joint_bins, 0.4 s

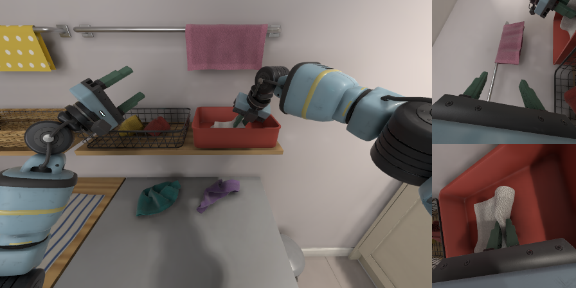R joints 122 12 -102 46 -70 62 37, 715 -83 363, 45 33 -83, 1 -93 -37, 10. L joints 60 25 -6 105 -104 36 50, 602 216 527, 69 -61 38, 48 -1 -88, 69. Torso joints 484. Base. Head 0 30. Camera 147 0 612, 87 0 -50, 0 -100 0

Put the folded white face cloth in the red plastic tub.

128 128 128 128 128 128 128 58 128 128 128 128 128 128 128 159 128 128 128 128 128 128
